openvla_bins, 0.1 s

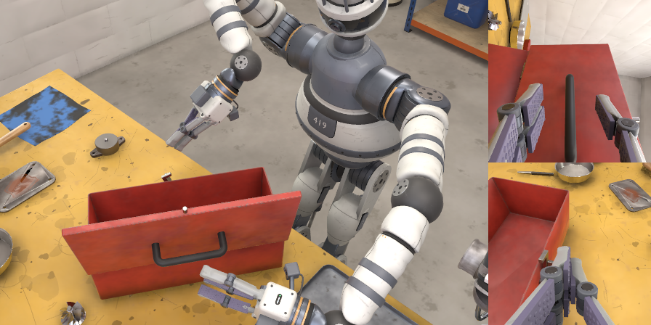R -153 -49 1188, -68 70 21, -45 -63 63, 0. L -57 206 919, -93 -34 15, 5 -51 -86, 56. Camera 993, -1 -71 -71

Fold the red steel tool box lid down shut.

128 128 128 128 128 128 2 125 125 130 129 129 127 119
